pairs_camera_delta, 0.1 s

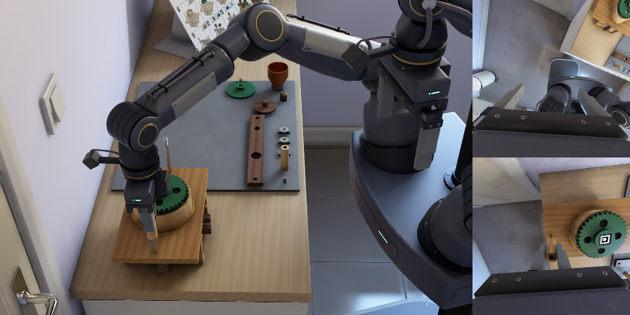R -163 118 1240, 4 76 65, 5 -65 76, 19. L 232 -33 916, 4 76 65, -25 -62 74, 110. Base. Camera 1070, -4 -76 -65

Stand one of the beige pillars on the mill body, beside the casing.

R: position x=+1 y=+22 z=+18 rotation rx=-0.1 ry=-0.1 rz=+0.1 grip=-19 | L: position x=+0 y=+0 z=+0 rotation rx=-0.1 ry=+0.0 rz=+0.0 | base forward=+0 left=+0 turn_left=+0.0
